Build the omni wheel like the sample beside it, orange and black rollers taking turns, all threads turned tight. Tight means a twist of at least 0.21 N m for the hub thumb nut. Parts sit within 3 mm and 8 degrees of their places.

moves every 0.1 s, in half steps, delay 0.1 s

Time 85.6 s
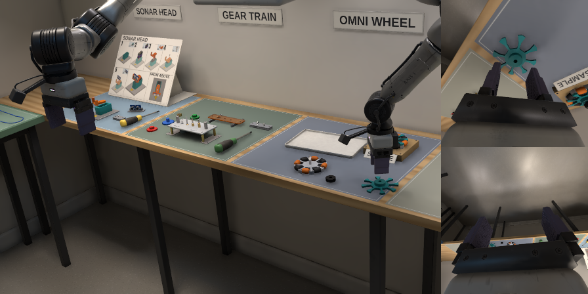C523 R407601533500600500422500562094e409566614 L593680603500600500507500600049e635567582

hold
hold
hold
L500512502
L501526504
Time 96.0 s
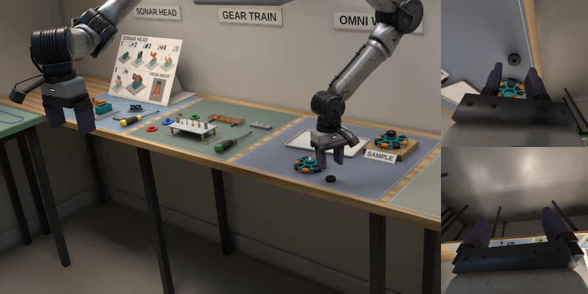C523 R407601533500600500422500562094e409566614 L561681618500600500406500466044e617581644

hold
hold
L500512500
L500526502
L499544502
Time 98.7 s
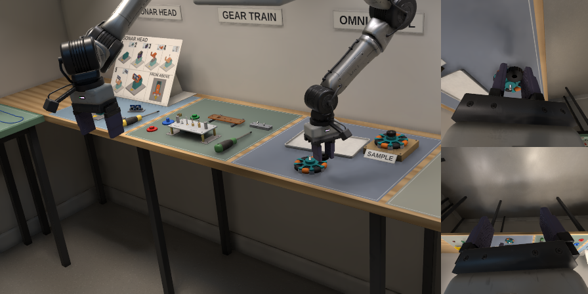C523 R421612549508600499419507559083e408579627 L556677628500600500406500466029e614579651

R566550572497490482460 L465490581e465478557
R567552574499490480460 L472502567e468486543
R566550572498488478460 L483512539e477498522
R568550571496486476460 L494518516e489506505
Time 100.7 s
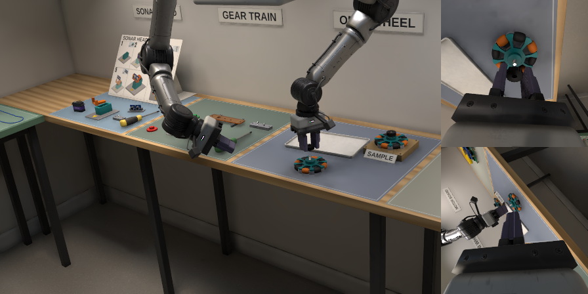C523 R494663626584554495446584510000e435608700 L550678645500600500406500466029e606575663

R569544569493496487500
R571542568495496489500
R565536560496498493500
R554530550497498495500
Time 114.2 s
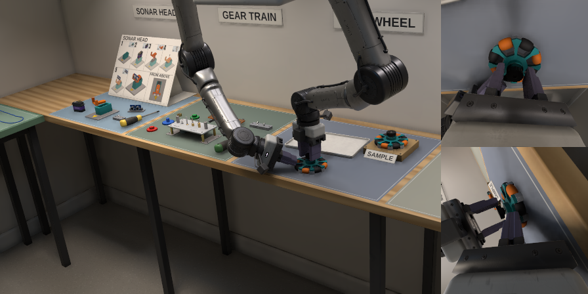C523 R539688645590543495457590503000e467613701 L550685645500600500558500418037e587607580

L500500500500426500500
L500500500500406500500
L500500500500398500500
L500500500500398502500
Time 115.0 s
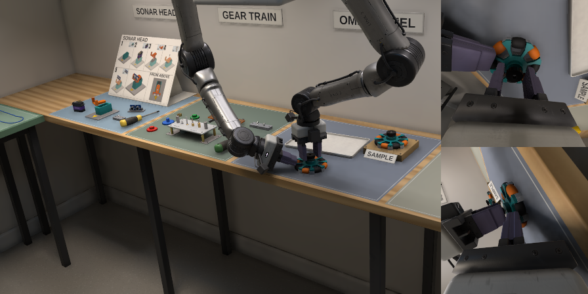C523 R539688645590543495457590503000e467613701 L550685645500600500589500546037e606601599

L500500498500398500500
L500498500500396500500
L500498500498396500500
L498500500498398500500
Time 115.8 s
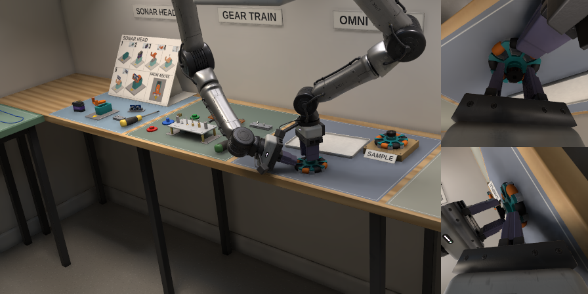C523 R539688645590543495457590503000e467613701 L550685645500600500467500594037e614594622

L500500500500398500500e495474578
L500500500500398500500
L500500498498396500500
L500500500498396500500e474468585
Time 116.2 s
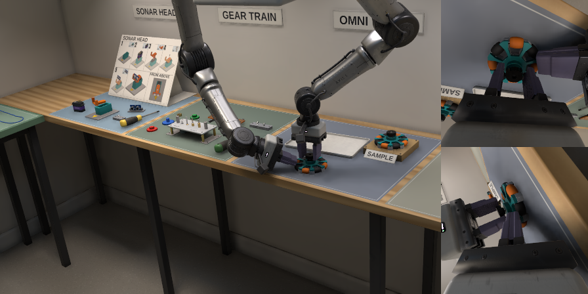C523 R539688645590543495457590503000e467613701 L550685645500600501411500545037e613588639

L500500500500398500500
L500500500500402500500
L500498500500416500500
L500500500500436500500e465482548
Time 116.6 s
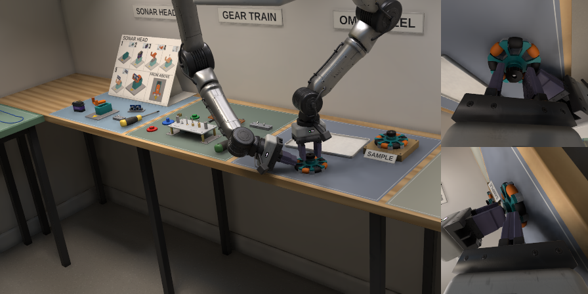C523 R539688645590543495457590503000e467613701 L550685645500600500404500473037e606581657

L500500498500466500500
hold
hold
L500500498498502499485
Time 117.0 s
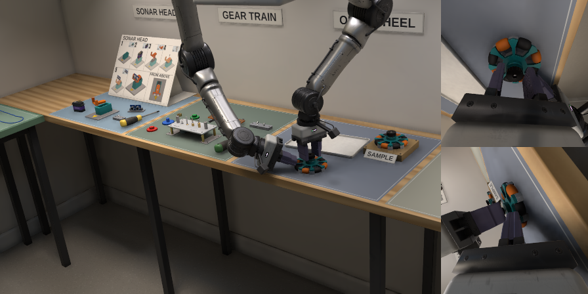C523 R539688645590543495457590503000e467613701 L550685645500600501412500453037e601578664

hold
L500500500500500500500
L500500500
hold
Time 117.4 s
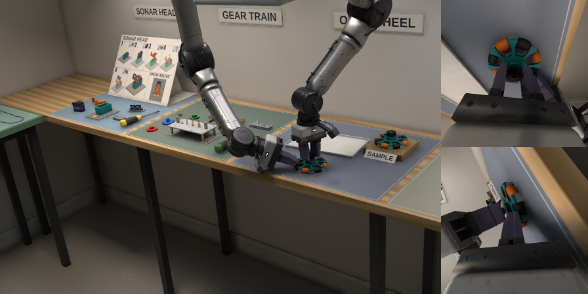C523 R539688645590543495457590503000e467613701 L550685645500600500412500453029e601578664

hold
L500500500500502500500
L500500500500516500500
L500502500500534500500
L498502500500556500500
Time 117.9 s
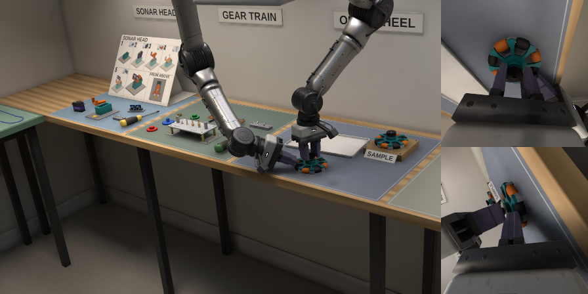C523 R539688645590543495457590503000e467613701 L550685645500600500407500464029e603579662

L498502500500576500500e541526434
L498502500500592500500
L498502500500604500500
L498502500500608500500
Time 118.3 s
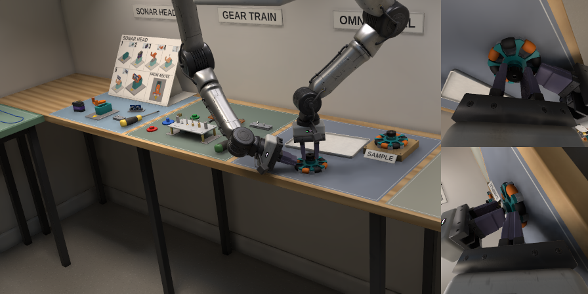C523 R539688645590543495457590503000e467613701 L550685645500600500404500527029e611585646

L498502500500608500500e521534406
L498502500500606500500
L498502500500606500500
L498502500500608500500
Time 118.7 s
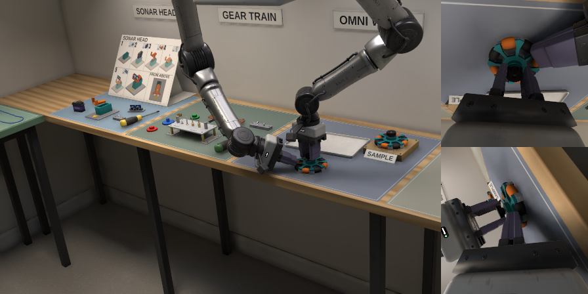C523 R539688645590543495457590503000e467613701 L550685645500600500451500587029e614592628

L498502500500608500500
L498502500500608500500
L498502500500608500500e481526424
L498500500500608500500
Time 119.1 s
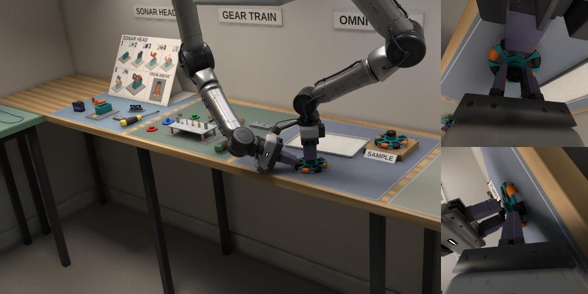C523 R539688645590543495457590503000e467613701 L550685645500600500518500598029e613596616

L498500500500606500500
L498500500500608500500
L498500500500608500500
L498500500500606500500
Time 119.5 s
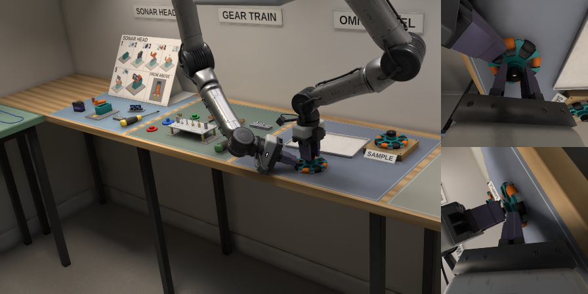C523 R539688645590543495457590503000e467613701 L550685645500600500588500547029e606601599

L498500500500606500500
L498500500500608500500e454518444
L498500500500606500500
L498500500500606500500
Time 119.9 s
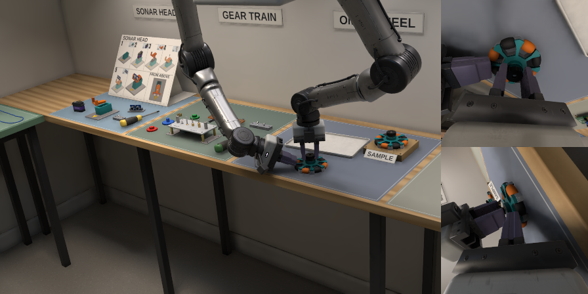C523 R539688645590543495457590503000e467613701 L550685645500600500596500471029e597605587

L498500500500604500500
L498500500500588500500
L498500500500566500500
L498500500500536500500
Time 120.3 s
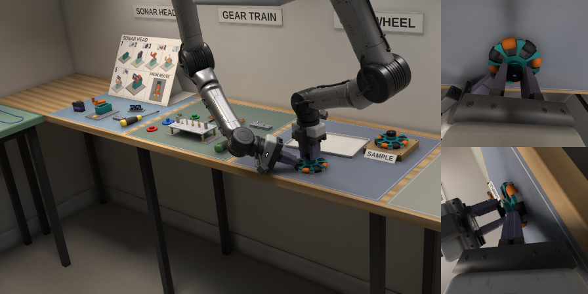C523 R539688645590543494457590503000e467613701 L550685645500600500559500419029e588607580

hold
hold
L500500500500500500510
L500500500500500500508
hold
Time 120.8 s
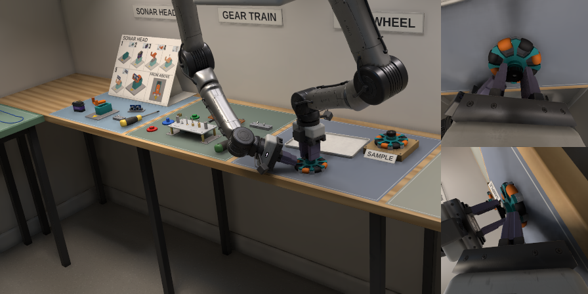C523 R539688645590543495457590503000e467613701 L550685645500600500555500416029e587607580

hold
L500500500500496500500
L500500500500476500500
L500500500500452500500
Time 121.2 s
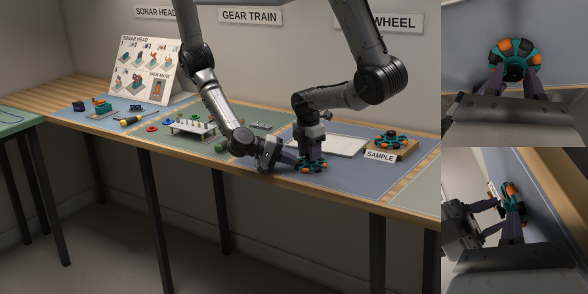C523 R539688645590543495457590503000e467613701 L550685645500600500556500417039e587607580

L500500500500426500500
L500500500500406500500
L500500500500398500500
L500500500500398500500e542486541
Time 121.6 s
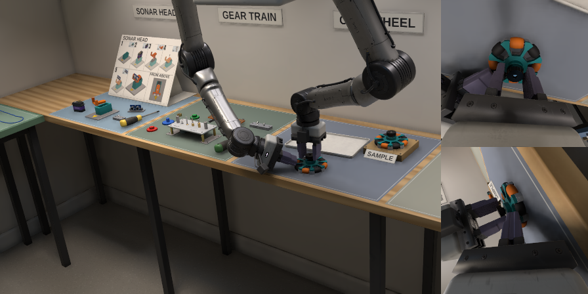C523 R539688645590543494457590503000e467613701 L550685645500600500593500463037e597605588

L500500498500398500500
L500500498498396500500
L502500500498396500500
L500500502500396500500
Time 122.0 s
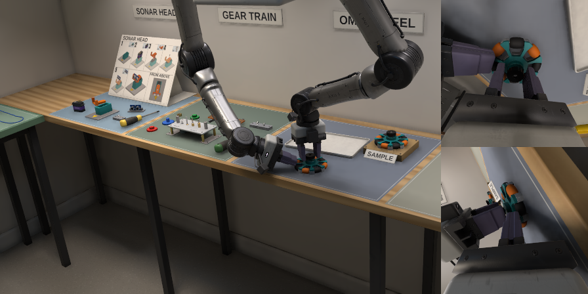C523 R539688645590543495457590503000e467613701 L550685645500600500596500528037e603603596

L500500500500398500500
L500500500498398500500
L498500500498398500500e523482556
L500500500500396500500
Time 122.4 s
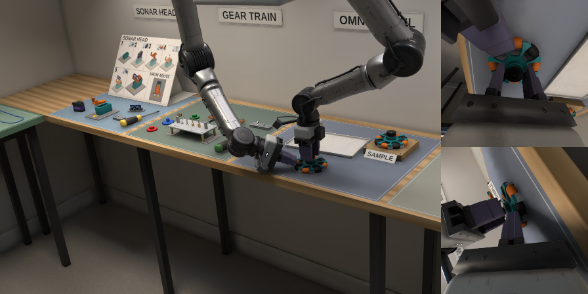C523 R539688645590543494457590503000e467613701 L550685645500600500550500587037e610598608

L498500499500396502500
L500500500500396500500
L500500500498398500500
L500500500498398500500
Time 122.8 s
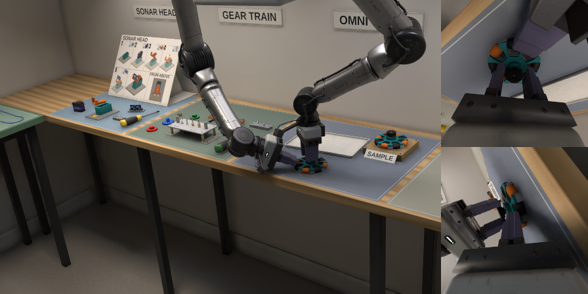C523 R539688645590543494457590503000e467613701 L550685645500600500476500597037e614594622

L500500500500398500500e497472575
L500500500500396500500
L500500500500396500500
L500500502500398500500e476470585
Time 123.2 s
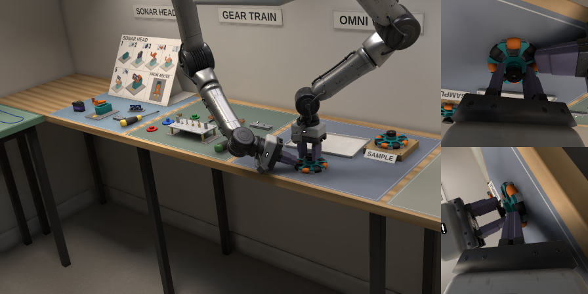C523 R539688645590543494457590503000e467613701 L550686645500600500411500545037e612586644

L500498498500398500500
L500498500500400500500
L500500500498416500500e459474566
L500500500498438499500
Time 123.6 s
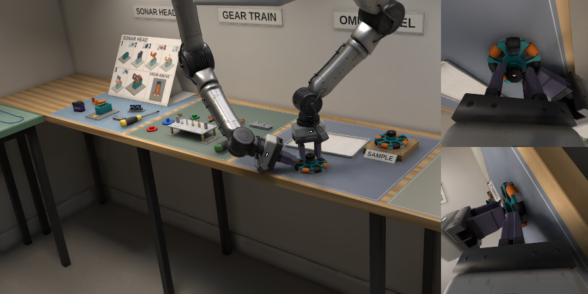C523 R539688645590543494457590503000e467613701 L550685645500600501404500473037e604580660

L500500498500466500500
L500500500500488500500
hold
L500500500500502500486
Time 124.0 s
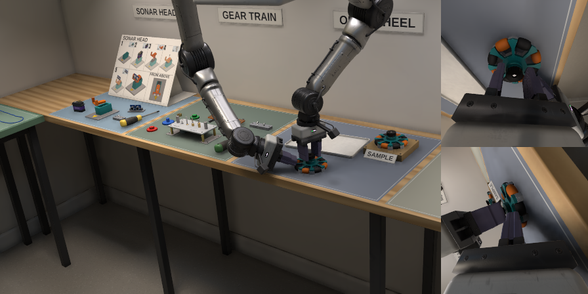C523 R539688645590543494457590503000e467613701 L550685645500600500412500452037e601579664

hold
hold
hold
hold
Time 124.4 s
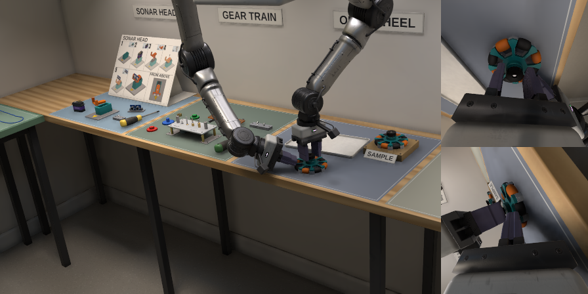C523 R539688645590543494457590503000e467613701 L550685645500600500412500453029e602579663

hold
L500500500500502500500
L500500500500516500500
L500502500500532500500
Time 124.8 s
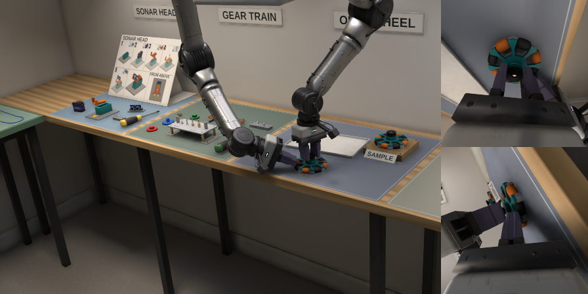C523 R539688645590543494457590503000e467613701 L550685645500600500410500457029e602579662

L498502500500556500500
L498502500500578500500e537526437
L498502500500594500500
L498502500500602500500
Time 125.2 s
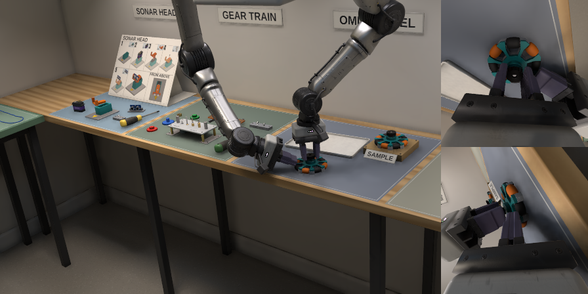C523 R539688645590543495457590503000e467613701 L550685645500600500400500508029e609584651

L498502500500608500500e527534406
L498502500500608500500
L498502500500608500500
L498502500500608500500
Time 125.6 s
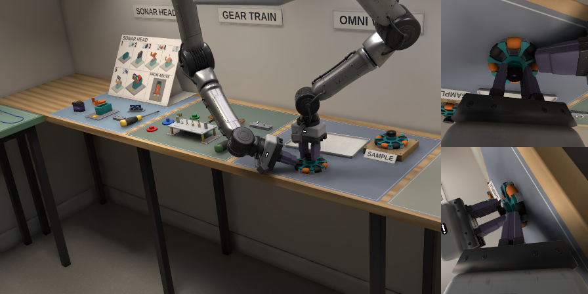C523 R539688645590543495457590503000e467613701 L550685645500600500428500569029e613589636

L498502500500606500500
L498502500500606500500e491530418
L498502500500608500500
L498502500500608500500
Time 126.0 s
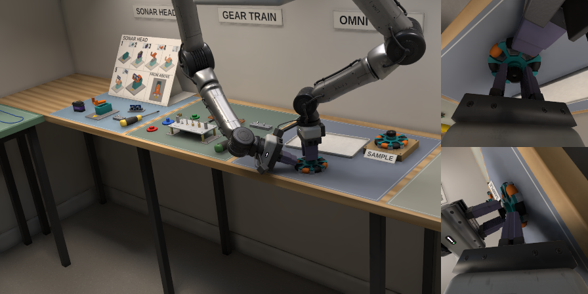C523 R539688645590543495457590503000e467613701 L550685645500600500498500600029e613595619

L498502500500608502500
L498500500500608500500
L498500500500606500500
L498500500500608500500
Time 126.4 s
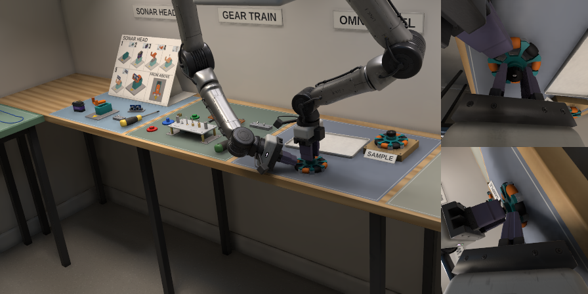C523 R539688645590543495457590503000e467613701 L550686645500600500577500564029e607601602

L498500500500608500500
L498500500500606500500e458518443
L498500500500606502500
L498500500500608500500
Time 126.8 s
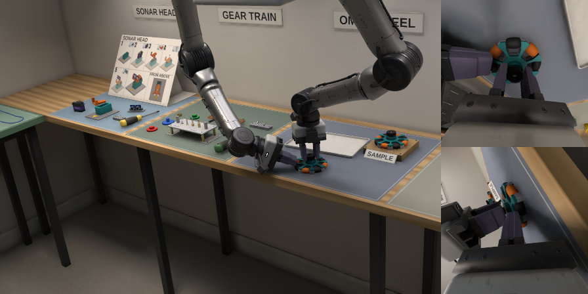C523 R539688645590543495457590503000e467613701 L550686645500600500600500501029e601604593

L498500500500608500500
L498500500500604500500
L498500500500588500500
L498500500500564500500
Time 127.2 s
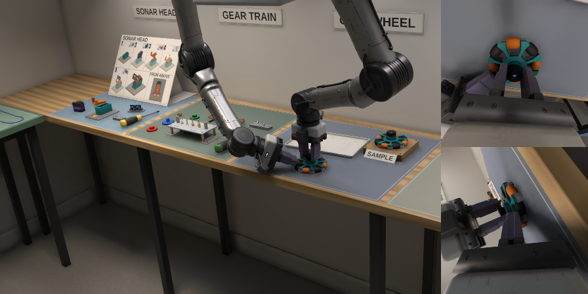C523 R539688645590543495457590503000e467613701 L550686645500600500567500426029e589607581

L498500500500536500500
hold
hold
L498500500500500500510
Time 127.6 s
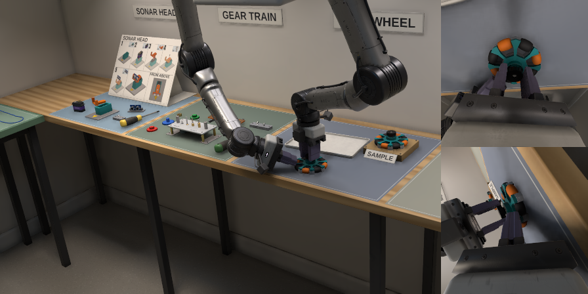C523 R539688645590543495457590503000e467613701 L550686645500600500555500416029e587607579

L498500500500500500508
hold
hold
hold
hold
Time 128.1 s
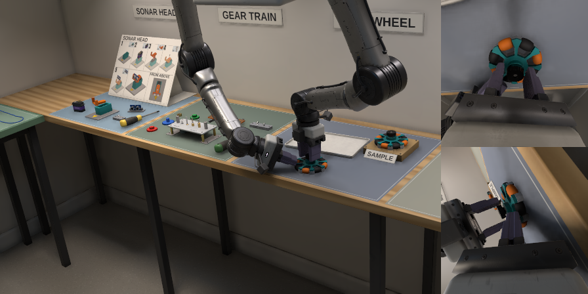C523 R539688645590543495457590503000e467613701 L549686645500600500554500416037e586608580

L502500500500496500500
L502500500500476500500
L500500500500452500500
L500500500500426500500
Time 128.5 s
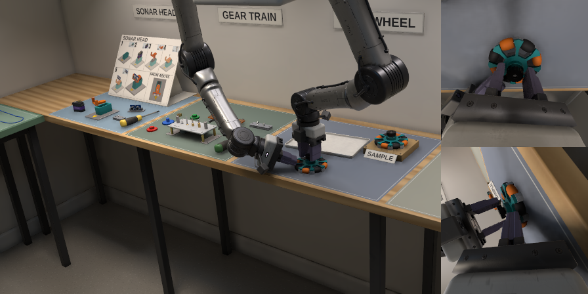C523 R539688645590543495457590503000e467613701 L550686645500600500568500427037e589607582

L500500498500406500500e544490534
L500500500500398500500
L500500498498396500500
L502500500498396500500
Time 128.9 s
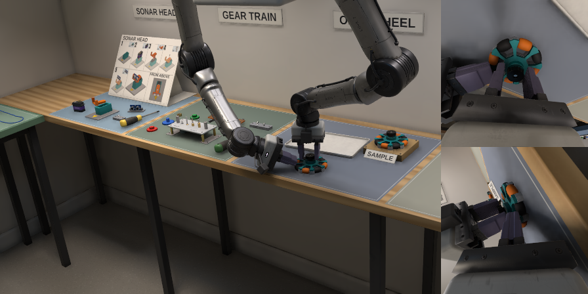C523 R539688645590543494457590503000e467613701 L549686645500600500598500481037e596605587

L500500500500396502500
L500500500500398502500
L500500500500398500500
L500500500500398500500e526484553
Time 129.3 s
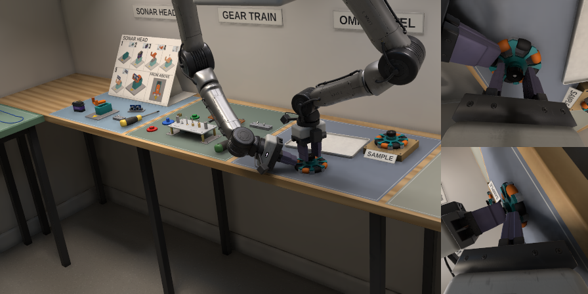C523 R539688645590543494457590503000e467613701 L550686645500600500579500562037e607601601

L500500500500396500500
L498500500500396500500
L498500500500398500500
L500500498498398500500
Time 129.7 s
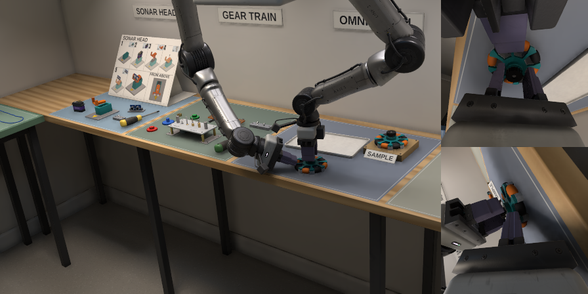C523 R539688645590543494457590503000e467613701 L550686645500600501523499597037e611598611

L500500500498396500500e511476567
L500500502500396500500
L500500500500396500500
L500500500500398500500
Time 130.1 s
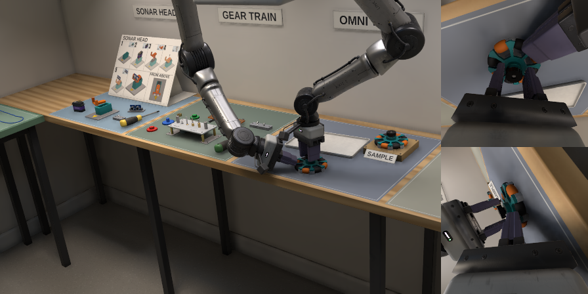C523 R539688645590543494457590503000e467613701 L550686645500600500441500581037e614591630

L500500500500398500500
L500500498500396500500
L500498500500398500500e478470582
L500498500500398500500
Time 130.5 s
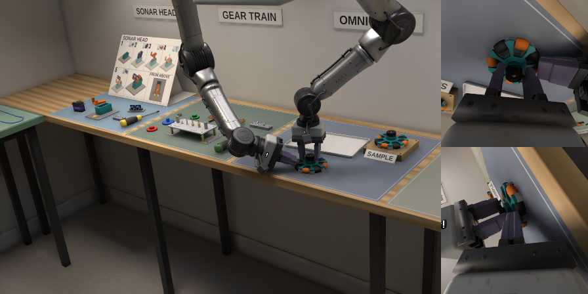C523 R539688645590543494457590503000e467613701 L550686645500600501402500518037e610585648

L500500500498400500500
L500500500498416500500e460476568
L500500500500438498500
L500500498500466500500
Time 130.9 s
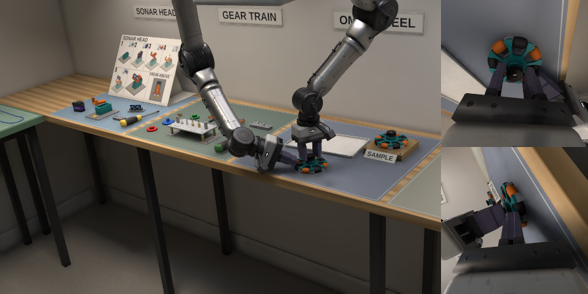C523 R539688645590543494457590503000e467613701 L550686645500600500409500457037e603579662

L498500500
hold
L500500498500502500486
hold
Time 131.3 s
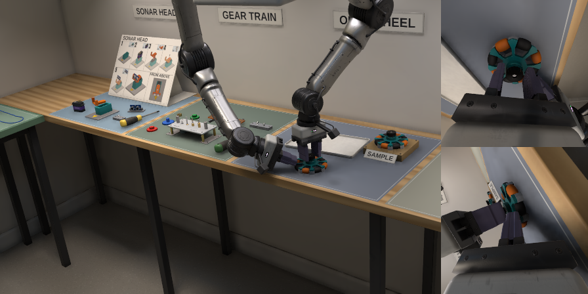C523 R539688645590543494457590503000e467613701 L550686645500600500412500453037e602579663

hold
hold
hold
hold
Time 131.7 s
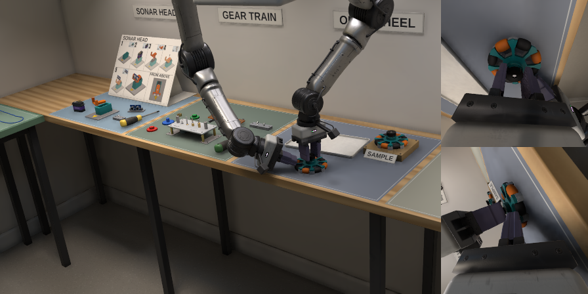C523 R539688645590543494457590503000e467613701 L550686645500600500412500453029e602579663

L498500500500502500500
L498500500500514500500
L498502500500532500500
L498502500500556500500
L498502500500578500500e538526432
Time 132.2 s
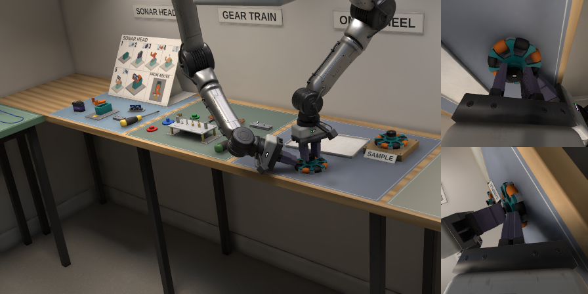C523 R539688645590543494457590503000e467613701 L550686645500600500407500463029e603580661

L498502500500594500500
L498502500500604500500
L498502500500608500500
L498502500500608500500e520534408
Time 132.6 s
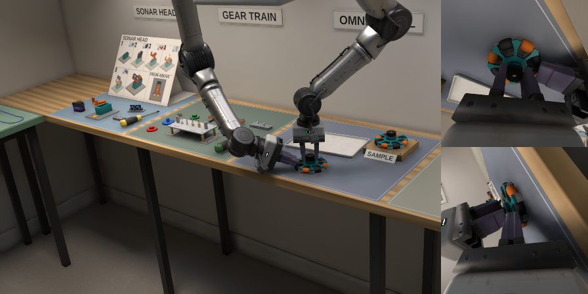C523 R539688645590543495457590503000e467613701 L550686645500600500404500527029e611586645

L498502500500608500500
L498502500500608500500
L498502500500608500500
L498502500500608502500
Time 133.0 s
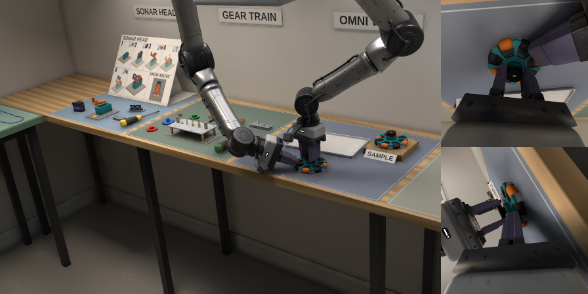C523 R539688645590543495457590503000e467613701 L550686645500600500460500592029e614594623

L498502500500608502500e484526422
L498500500500608500500
L498500500500608500500
L498500500500608500500
